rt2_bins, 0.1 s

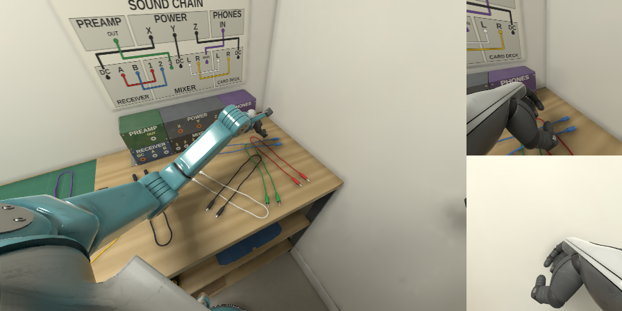R 524 -275 241, 67 47 -58, 71 -63 31, 11, tips 18 29 106, 18 65 107, 6 44 74. L 681 189 115, 46 -48 -75, -77 -64 -7, 15, tips 17 -26 107, 17 -69 108, 6 -43 74. Base. Head 28 45. Camera 153 38 511, 62 33 -71, 47 -88 0

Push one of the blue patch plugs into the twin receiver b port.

0 128 128 128 128 128 128 225 128 128 128 128 128 128 128 128 128 139 122 115 128 132 128 218 127 132 128 128 128 128 128 128 128 128 128 128 128 128
